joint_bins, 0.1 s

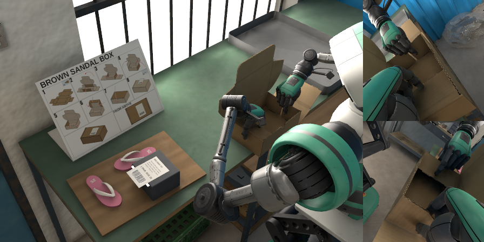R joints 38 73 -50 98 123 -68 -82, 382 -261 862, -9 19 -98, 1 98 18, 0, tips 15 43 123, 17 54 125, 6 45 63, -10 43 56, -22 42 50. L joints 39 23 -49 109 62 -76 -29, 380 -54 890, 1 -5 -100, -3 100 -5, 43, tips 15 -7 124, 15 -86 125, 6 -44 74, -10 -40 66, -21 -39 60. Torso joints 278. Base. Camera -189 792 1867, 54 -48 -69, -66 -75 1

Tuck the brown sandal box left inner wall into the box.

128 128 128 128 128 128 128 0 128 128 128 128 128 128 128 128 128 128 128 128 128 128 128 129 127 127 127 127 126 129 115 128 128 128 128 128 128 128 128 128 128 128 128 128 128 128 128 128 128 128
